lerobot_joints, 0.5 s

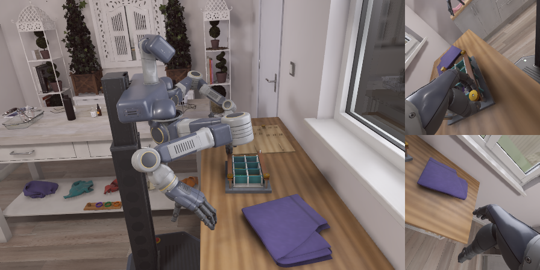R joints 45 102 89 111 -76 -115 -135, 138 -526 201, 0 0 -100, 96 -27 0, 96, tips 15 -12 123, 21 106 124, 4 106 125, -13 107 122, -28 104 102. L joints 51 96 -111 103 132 -47 -71, 385 109 94, 0 -4 -100, 14 99 -4, 31, tips 15 -24 124, 24 -70 125, 6 -70 125, -10 -40 65, -21 -39 59. Torso joints 529. Base. Camera 113 -1178 755, 10 91 -40, 99 -13 -5
{"right_j1.pos": 44.6, "right_j2.pos": 101.6, "right_j3.pos": 89.0, "right_j4.pos": 110.8, "right_j5.pos": -75.8, "right_j6.pos": -114.6, "right_j7.pos": -134.6, "right_grip.pos": 100, "right_thumb_x.pos": 15.0, "right_thumb_y.pos": -12.1, "right_thumb_z.pos": 123.1, "right_index_x.pos": 21.1, "right_index_y.pos": 105.7, "right_index_z.pos": 124.2, "right_middle_x.pos": 4.0, "right_middle_y.pos": 106.3, "right_middle_z.pos": 125.3, "right_ring_x.pos": -12.5, "right_ring_y.pos": 106.7, "right_ring_z.pos": 121.6, "right_little_x.pos": -28.1, "right_little_y.pos": 104.4, "right_little_z.pos": 102.2, "left_j1.pos": 51.4, "left_j2.pos": 96.1, "left_j3.pos": -110.9, "left_j4.pos": 102.8, "left_j5.pos": 131.8, "left_j6.pos": -47.0, "left_j7.pos": -71.0, "left_grip.pos": 33, "left_thumb_x.pos": 15.1, "left_thumb_y.pos": -23.6, "left_thumb_z.pos": 124.2, "left_index_x.pos": 24.0, "left_index_y.pos": -69.6, "left_index_z.pos": 124.9, "left_middle_x.pos": 6.0, "left_middle_y.pos": -70.3, "left_middle_z.pos": 125.5, "left_ring_x.pos": -9.9, "left_ring_y.pos": -40.3, "left_ring_z.pos": 65.3, "left_little_x.pos": -21.2, "left_little_y.pos": -38.6, "left_little_z.pos": 59.0, "t1.pos": 528.6, "forward.pos": 0.0, "left.pos": 0.0, "turn_left.pos": 0.0}

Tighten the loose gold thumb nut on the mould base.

{"right_j1.pos": 44.5, "right_j2.pos": 101.6, "right_j3.pos": 89.0, "right_j4.pos": 110.8, "right_j5.pos": -75.8, "right_j6.pos": -114.6, "right_j7.pos": -134.6, "right_grip.pos": 100, "right_thumb_x.pos": 14.9, "right_thumb_y.pos": -12.0, "right_thumb_z.pos": 123.1, "right_index_x.pos": 21.1, "right_index_y.pos": 105.6, "right_index_z.pos": 124.3, "right_middle_x.pos": 3.9, "right_middle_y.pos": 106.3, "right_middle_z.pos": 125.3, "right_ring_x.pos": -12.6, "right_ring_y.pos": 106.7, "right_ring_z.pos": 121.6, "right_little_x.pos": -28.2, "right_little_y.pos": 104.3, "right_little_z.pos": 102.2, "left_j1.pos": 51.1, "left_j2.pos": 95.9, "left_j3.pos": -110.7, "left_j4.pos": 102.5, "left_j5.pos": 131.7, "left_j6.pos": -47.5, "left_j7.pos": -71.0, "left_grip.pos": 28, "left_thumb_x.pos": 15.1, "left_thumb_y.pos": -27.6, "left_thumb_z.pos": 125.1, "left_index_x.pos": 24.0, "left_index_y.pos": -66.6, "left_index_z.pos": 125.9, "left_middle_x.pos": 6.0, "left_middle_y.pos": -65.3, "left_middle_z.pos": 125.5, "left_ring_x.pos": -9.9, "left_ring_y.pos": -40.4, "left_ring_z.pos": 66.1, "left_little_x.pos": -21.1, "left_little_y.pos": -39.1, "left_little_z.pos": 58.6, "t1.pos": 529.3, "forward.pos": 0.0, "left.pos": 0.0, "turn_left.pos": 0.0}
